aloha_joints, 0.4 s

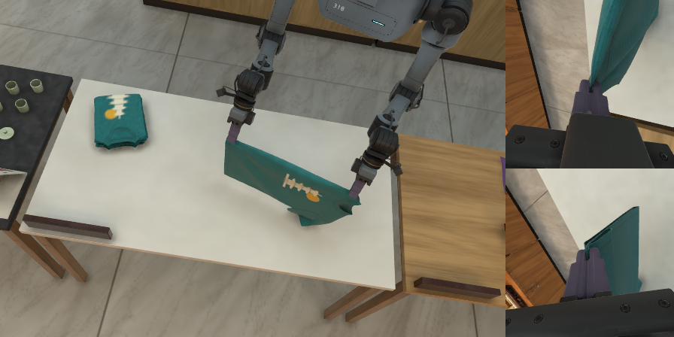R joints 2 5 -10 115 15 -88 -94, 513 -223 337, 47 0 -88, -88 1 -47, 4. L joints 2 4 -10 114 17 -88 -97, 517 216 338, 48 -1 -88, -88 0 -48, 4. Torso joints 765. Base. Camera 1258 23 1555, -48 -10 -87, -40 91 12
[0.042, 0.063, -0.178, 1.994, 0.303, -1.530, -1.687, 0.04, 0.031, 0.080, -0.168, 2.006, 0.267, -1.536, -1.647, 0.04, 0.765, 0.000, 0.000, 0.000]

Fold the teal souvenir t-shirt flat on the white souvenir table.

[0.083, 0.009, -0.135, 1.864, 0.269, -1.430, -1.714, 0.01, 0.076, 0.041, -0.142, 1.876, 0.242, -1.441, -1.661, 0.00, 0.765, 0.000, 0.000, 0.000]
